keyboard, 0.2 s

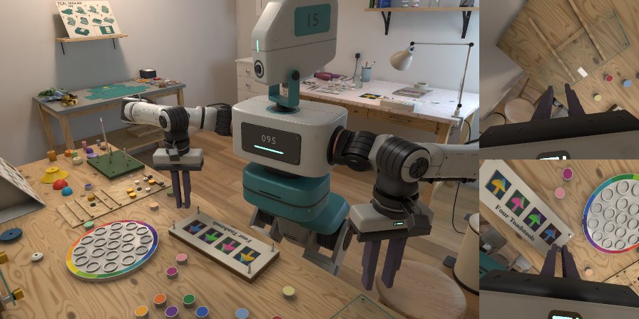R -179 525 821, -1 100 0, -100 -1 6, 14. L 251 490 475, 0 100 0, -99 0 -13, 30. Base. Camera 617, -1 43 90, 100 3 0

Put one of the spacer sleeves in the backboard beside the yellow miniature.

R> d41 s24 e1 x6
